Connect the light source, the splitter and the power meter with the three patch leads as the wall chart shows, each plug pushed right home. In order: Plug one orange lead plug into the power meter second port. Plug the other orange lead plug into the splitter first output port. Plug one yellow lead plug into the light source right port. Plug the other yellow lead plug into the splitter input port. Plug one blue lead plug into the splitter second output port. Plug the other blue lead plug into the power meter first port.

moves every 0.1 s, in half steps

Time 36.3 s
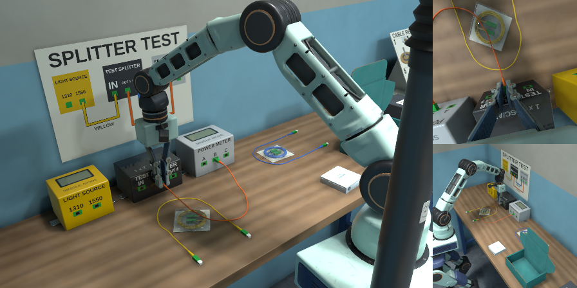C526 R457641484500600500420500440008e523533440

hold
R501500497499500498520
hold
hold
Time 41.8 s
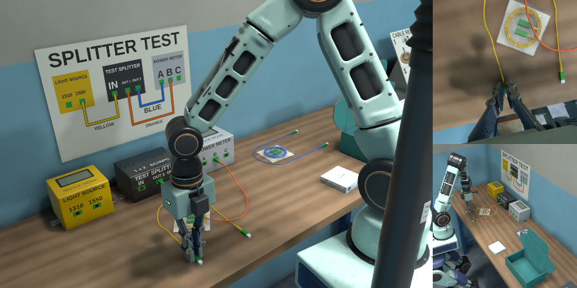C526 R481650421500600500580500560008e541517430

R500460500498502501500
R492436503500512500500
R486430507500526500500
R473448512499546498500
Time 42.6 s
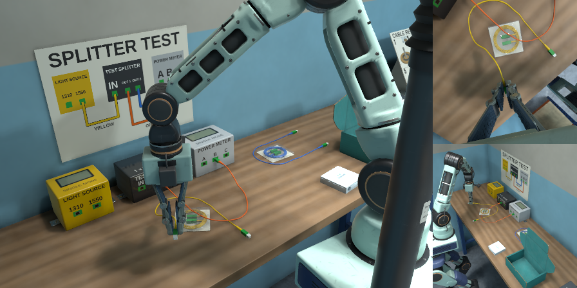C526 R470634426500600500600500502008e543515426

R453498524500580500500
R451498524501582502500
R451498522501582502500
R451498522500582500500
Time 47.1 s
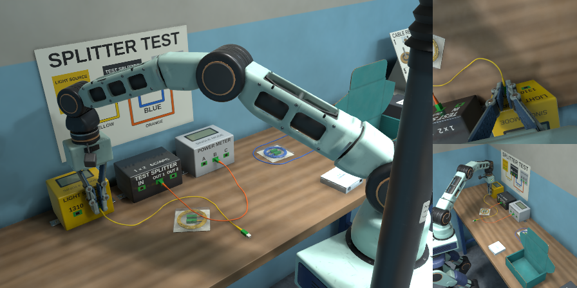C526 R420641457499600500420499440008e502551428

hold
hold
R501500497500500500520
hold
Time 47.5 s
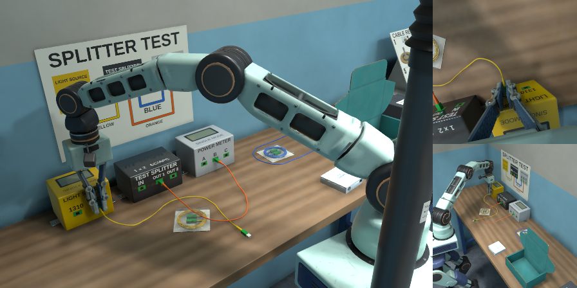C526 R420641457500600501420500440008e502552428

hold
hold
hold
hold
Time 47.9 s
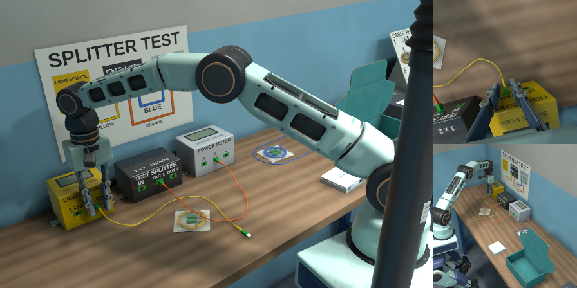C526 R420641456500600500420500440028e502552428

R502496499
R508480493
R515462484500496500500
R532448476500482500500
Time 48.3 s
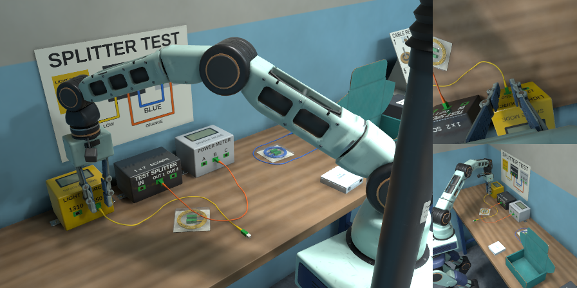C526 R422635454499600500422500438028e504548427

R548444474500466500500
R567460480500444500500
R577484489500426500500
R582498491499416498500
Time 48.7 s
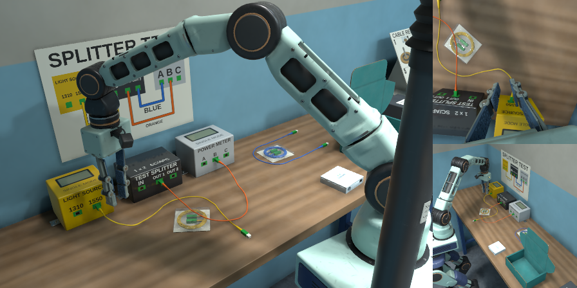C526 R437629450499600500457500410028e516532426

R585500492501410497500
R585500492502410499500
R585500492500410500500
R583500493499412498500
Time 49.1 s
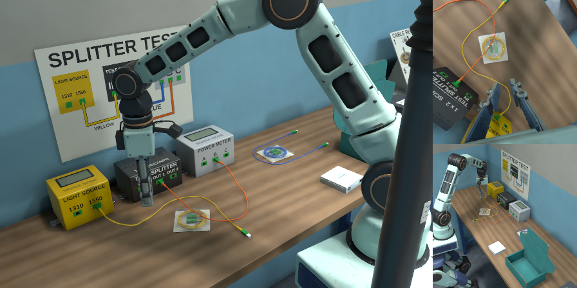C526 R455629448499600500522501403028e531521427

R582502491501414497500
R584502490501412497500
R583500493499412498500
R583502493499410498500
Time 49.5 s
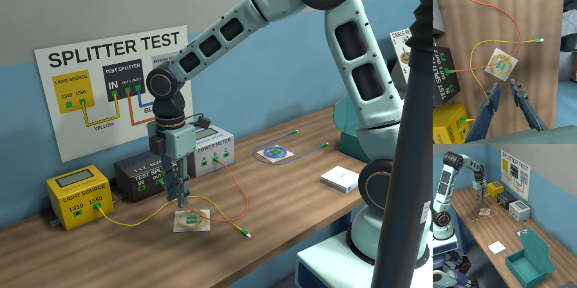C526 R473629446499600500578501437028e545514427

R583502493500412500500
R585502492500410500500
R583500493501412497500
R580502492501412497500
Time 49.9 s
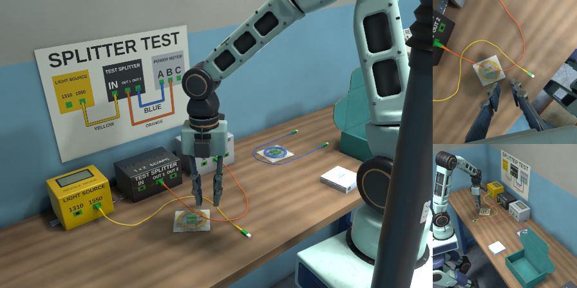C526 R491629444499600500600501498028e558508421

R580504492499412498500
R578516493500416500500
R568530494500428500500
R545548496501450497500
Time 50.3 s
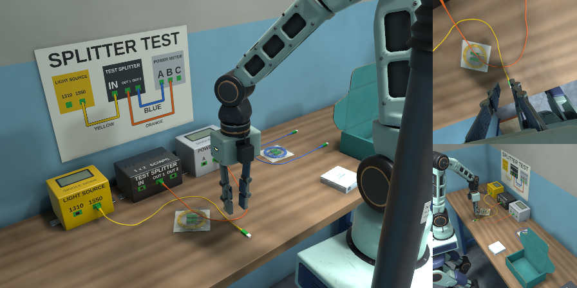C526 R507634443499600500585501553028e566506413

R525558499501472497500
R511548500499488498500
R504532499
R500516500
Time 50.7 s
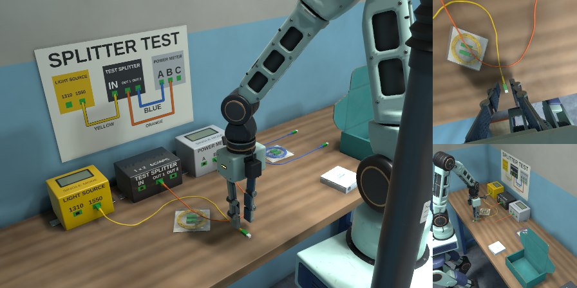C526 R509644443500600500580500560028e563507420

hold
hold
hold
R500514496
R501530491
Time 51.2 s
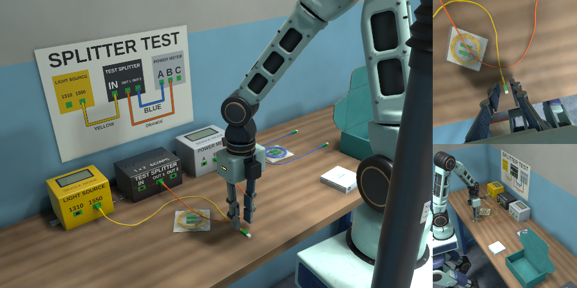C526 R509645442500600500580500560028e562508421

R500530494
R501522497
R499512498
R499506498
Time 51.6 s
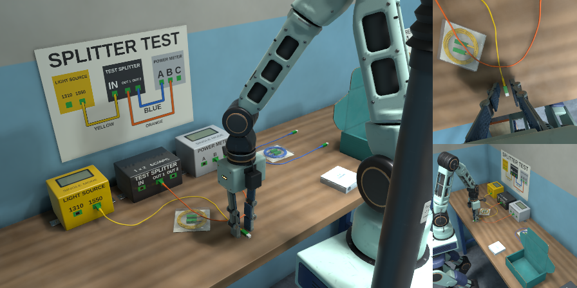C526 R509649442500600500580500560028e559509424

R499506498500500500472
hold
hold
hold
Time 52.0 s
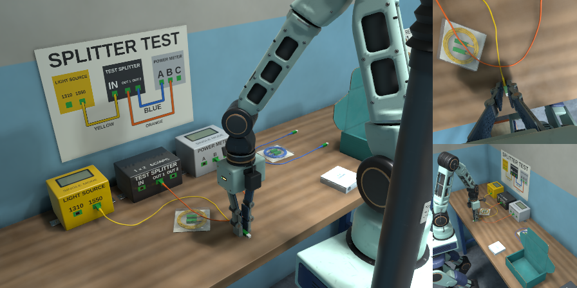C526 R509649441500600500580500560008e559509425

hold
hold
hold
hold
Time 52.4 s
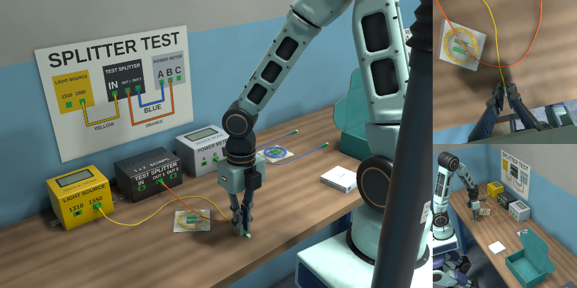C526 R509650441500600500580500560008e559509425

R500482500
R500458500
R498430501500506500500
R495416504500516500500
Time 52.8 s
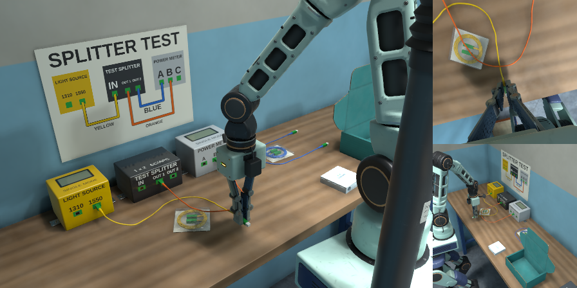C526 R509639442500600501582500557008e564506417

R488432507498534501500
R479458508498552501500
R473482512497568499500
R471494513499578498500
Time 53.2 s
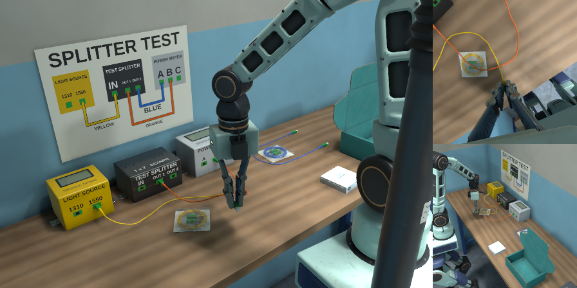C526 R504630444500600500598500518008e566505412

R469498514500582500500
R468498512500582500500
R469500514500582500500
R469500514501582502500
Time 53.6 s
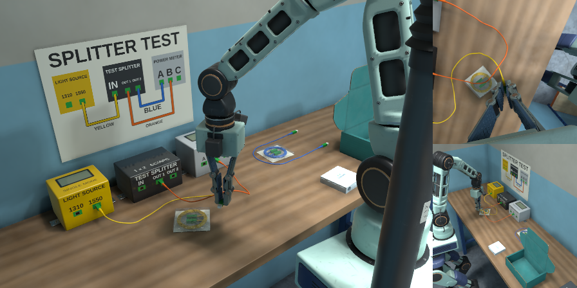C526 R498630447500600500591500458008e562507418

R471498513501582502500
R470498511500582500500
R469498514498582501500
R469500514498582501500
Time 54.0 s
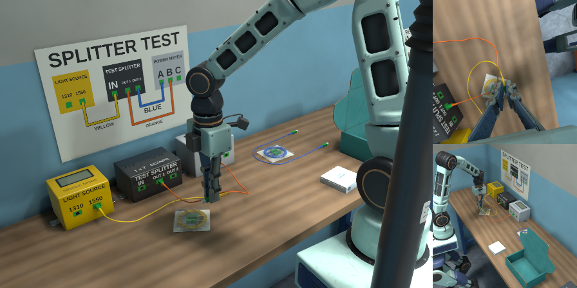C526 R491630449500600500550500413008e557508421

R469498514500582500500
R468498512500584500500
R469498514500582500500
R471500513500582500500
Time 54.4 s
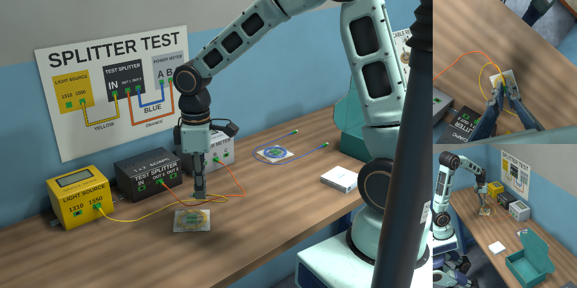C526 R484630452500600500489500401008e552510424

R471500513500582500500
R469498514501580502500
R459498517501578502500
R446498522498574501500
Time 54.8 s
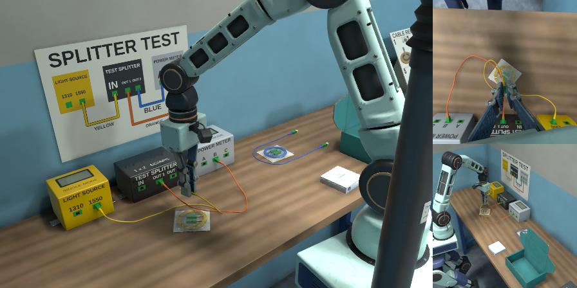C526 R476629456500600500435500424008e546513425

R423498533498554501500
R401498545500534500500
R401512549
R411528548501504502500
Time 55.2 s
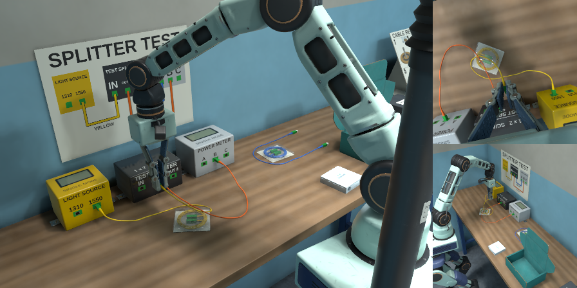C526 R456631465501600500420501440008e531523432

R437542542
R461548533
R479540523
R488528515
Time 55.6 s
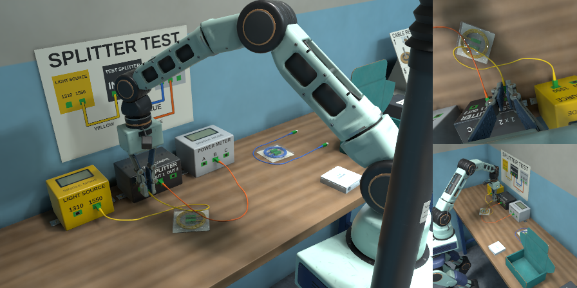C526 R448640472500600500420500440008e522533438

R495512508
hold
hold
hold
R498500501
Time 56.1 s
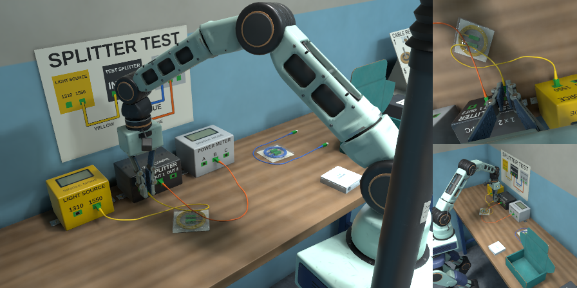C526 R448640472499600500420500440008e521534439

R498500505
R495500508
R495500508
R494500507502502499500
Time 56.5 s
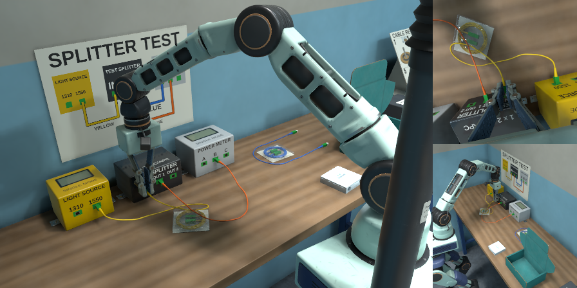C526 R447641474500600500420500440008e520535440

R495500508
R493498509
R492498512501500504500
R490498514
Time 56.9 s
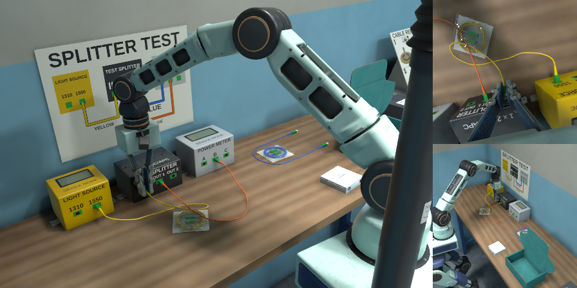C526 R446641475500600500420500440008e519536440

R488498515503500503500
R487498517
R486498520
R486498520504500505500
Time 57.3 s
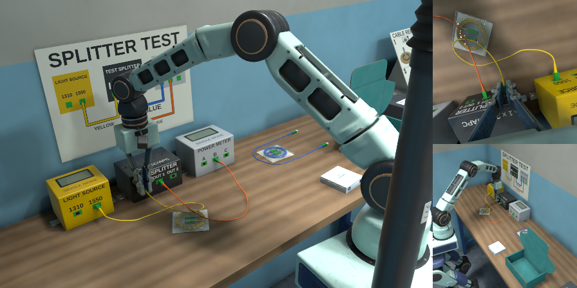C526 R446641476500600500420500440008e519537441

R486496520
R484496521506500504500
hold
hold
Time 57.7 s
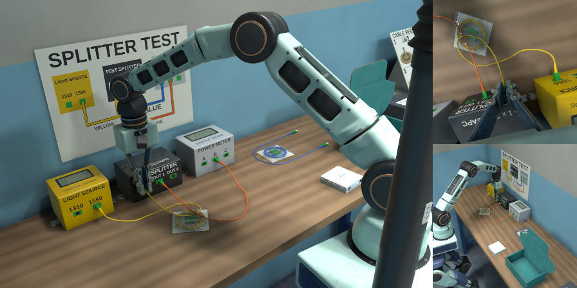C526 R445641476501600500420501440008e518538441

R495498508504500505500
R502498499501500502500
R503498497
hold
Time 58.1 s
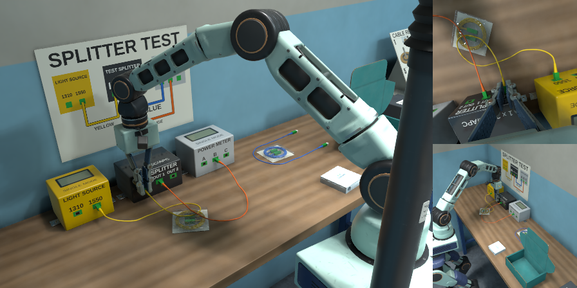C526 R445641476500600500420500440008e519537441

hold
hold
R501498497500500500520
hold
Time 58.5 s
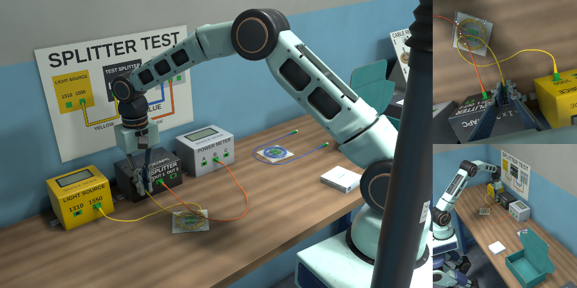C526 R446640476500600501420500440014e519537440

R502500499
hold
hold
hold
R502490495
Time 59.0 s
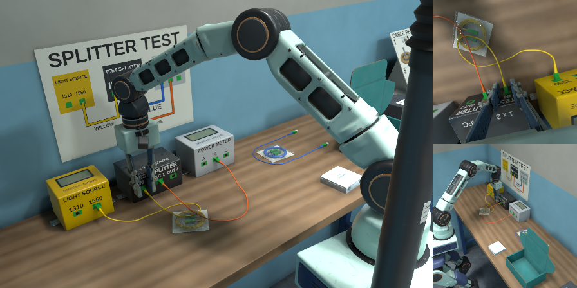C526 R446641476500600501420500440028e519537440

R508472488
R520454486498502501500
R538444493498508501500
R559450510498514501500
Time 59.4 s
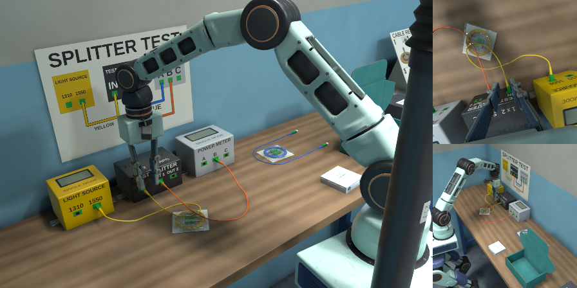C526 R450632474499600500418500442028e525530438

R578466533498522501500
R592482553498530501500
R600490563498534501500
R603492566498534501500
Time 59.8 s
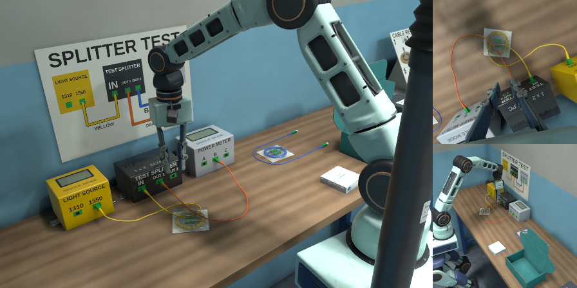C526 R469627483498600499408498460028e537522437

R601494567499534503500
R601494567499534503500
R601494567498534501500
R601494567500536500500
